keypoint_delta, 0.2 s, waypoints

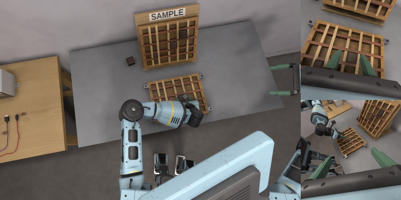R 546 763 262, -81 58 11, 16 3 99, 110. L 183 1009 242, -13 75 65, 98 0 19, 53. Base. Camera 1113, 0 98 22, 100 0 0

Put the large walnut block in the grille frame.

R500500500500500500499500500 L500500500500500500500500500 B502509484
